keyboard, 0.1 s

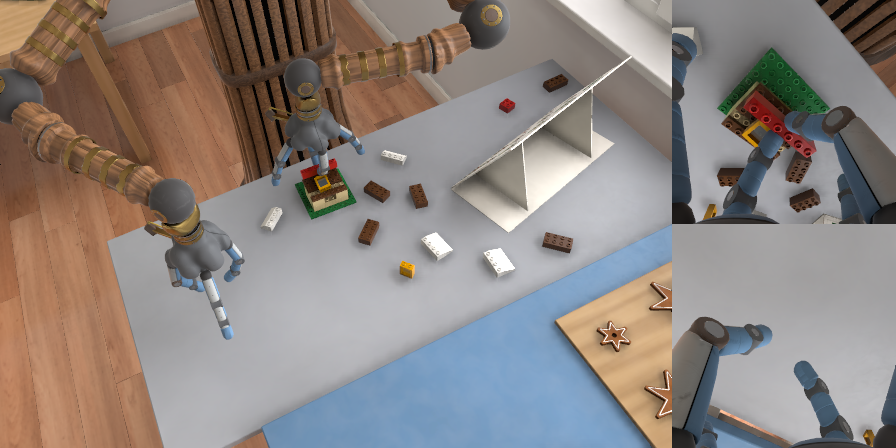R -370 1074 649, 1 100 0, 94 0 34, 41, tips 0 -31 179, 146 0 158, 0 30 178, -146 0 158. L -149 1105 994, 0 100 0, -37 0 93, 9, tips 0 14 178, 117 0 176, 0 -15 178, -116 0 177. Base. Camera 1197, -8 81 59, 100 9 0

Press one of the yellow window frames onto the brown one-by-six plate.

L> x9
